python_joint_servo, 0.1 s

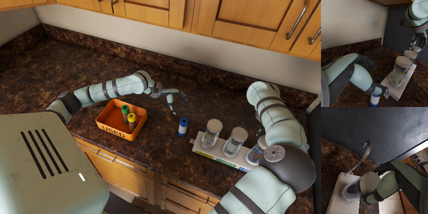R joints 118 52 -131 63 150 -119 175, 557 -403 176, 0 0 -100, -46 -89 0, 63, tips 13 2 104, 17 77 105, 3 77 105. L joints 72 37 -48 87 99 -55 66, 552 -67 186, -28 -71 -65, -93 37 0, 56, tips 13 -5 105, 18 -74 105, 4 -73 105. Torso joints 274. Base. Camera 78 -210 777, 57 29 -77, 46 -89 1
right.servo_j([2.063, 0.904, -2.285, 1.098, 2.617, -2.084, 3.060])
right.gripper.move(0.063)
right.move_thumb(0.013, 0.002, 0.104)
right.move_index(0.017, 0.077, 0.105)
right.move_middle(0.003, 0.077, 0.105)
left.servo_j([1.259, 0.641, -0.838, 1.523, 1.722, -0.956, 1.145])
left.gripper.move(0.056)
left.move_thumb(0.013, -0.005, 0.105)
left.move_index(0.018, -0.074, 0.105)
left.move_middle(0.004, -0.073, 0.105)
torso.move(0.274)
base.move(0.000, 0.000, 0.000)

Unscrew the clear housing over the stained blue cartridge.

right.servo_j([2.063, 0.915, -2.272, 1.115, 2.591, -2.076, 3.043])
right.gripper.move(0.053)
right.move_thumb(0.013, 0.007, 0.104)
right.move_index(0.017, 0.072, 0.105)
right.move_middle(0.003, 0.072, 0.105)
left.servo_j([1.259, 0.641, -0.839, 1.523, 1.722, -0.957, 1.147])
left.move_middle(0.004, -0.074, 0.105)
